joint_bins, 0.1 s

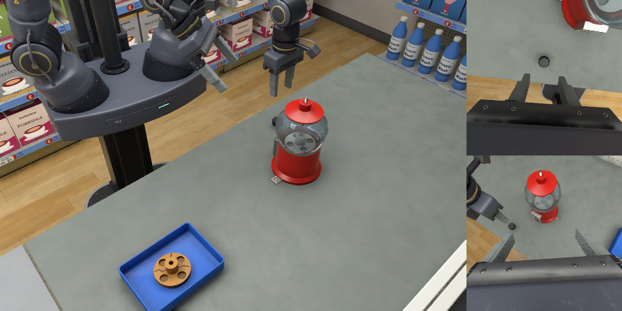R joints -69 29 -23 110 -9 19 8, 396 142 1074, 45 46 -77, 71 -70 0, 110. L joints -11 16 -34 117 -14 43 -1, 360 341 937, 0 0 -100, 19 -98 0, 50. Torso joints 528. Base. Camera 1087 -282 1590, -61 39 -70, 54 84 0

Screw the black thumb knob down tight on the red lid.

128 128 128 128 128 128 128 255 136 141 130 130 135 113 129 115 128 128 128 128
